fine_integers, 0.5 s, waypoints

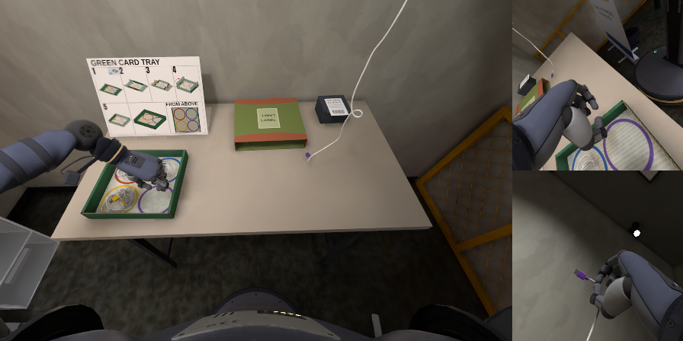R 579 -249 1832, 99 12 -10, 9 1 100, 0, tips 18 39 106, 20 52 108, 7 44 65, -10 43 57, -22 42 52. L 446 301 913, 0 0 -100, 14 99 0, 6, tips 17 -32 106, 18 -62 108, 6 -43 74, -10 -40 66, -21 -39 60. Base. Head 0 54. Camera 123 0 1461, 58 0 -81, 0 -100 0
57890,-24884,183229,12139,13730,12453,0,1789,3882,10624,1961,5201,10786,672,4446,6473,-1022,4254,5735,-2172,4151,5213,44626,30088,91336,-2276,-31302,13,565,1743,-3201,10614,1819,-6198,10787,631,-4334,7447,-968,-4010,6643,-2122,-3876,5976,0,0,0,2,9484

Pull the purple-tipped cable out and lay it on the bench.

57840,-26860,189883,11970,12986,12509,0,1853,4282,10444,1973,4876,10646,673,4370,6531,-1033,4279,5725,-2120,4094,5239,44603,30113,91361,-2276,-31302,18,525,1737,-3194,10614,1829,-6235,10783,549,-4343,7414,-977,-4091,6588,-2059,-3876,5935,3,0,-1,6,9484
